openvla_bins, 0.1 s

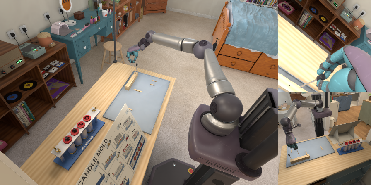R -52 -235 1203, -8 71 70, -95 -26 15, 7, tips 15 35 125, 24 56 126, 7 57 125, -10 40 63, -21 39 57. Base. Camera 891, 8 -71 -70

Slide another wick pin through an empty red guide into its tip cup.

119 137 114 128 126 126 0 128 128 128 128 128 128 128 128 128 128 128 128 128 128 128 128 128 128
